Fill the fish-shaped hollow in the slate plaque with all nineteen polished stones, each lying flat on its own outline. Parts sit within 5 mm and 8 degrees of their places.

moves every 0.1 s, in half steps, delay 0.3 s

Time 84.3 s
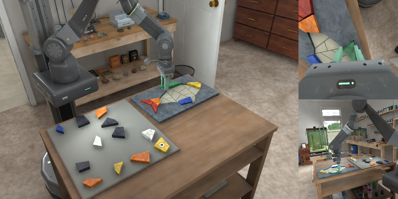C534 R516675532500600500472500596036e459546552

hold
R497500501
hold
hold
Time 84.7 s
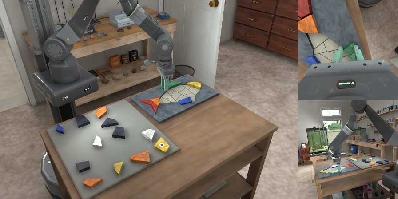C534 R516676532500600500472500596036e459546552

hold
R497498501500502500510
R497498501500502500509
hold
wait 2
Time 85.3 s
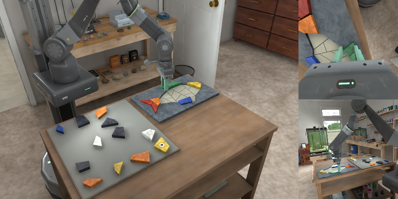C534 R516676532500600500473500596036e459546552

hold
R497490501
R497476501
R492468490500498500500
R484470473
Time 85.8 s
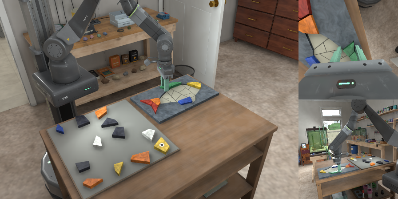C534 R516675532500600500473500596045e459546552

R472474447500496500500
R458478417500492500500
R449480397500492500500
R446480390498492499500
